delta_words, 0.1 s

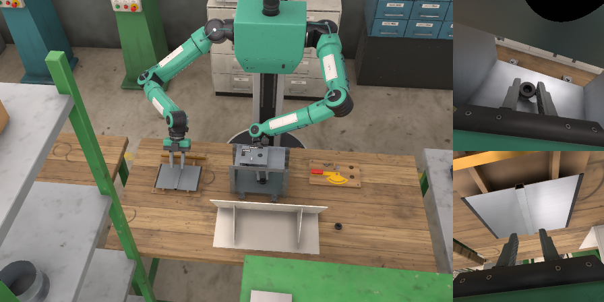R -270 1488 1254, -6 86 -50, 99 0 -13, 36. L 101 1528 1206, 5 50 -87, -100 -1 -6, 28. Base. Camera 1579, -3 75 67, 100 4 0

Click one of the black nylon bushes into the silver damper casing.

R right 0 L left 5 up 5 away 2 close 28
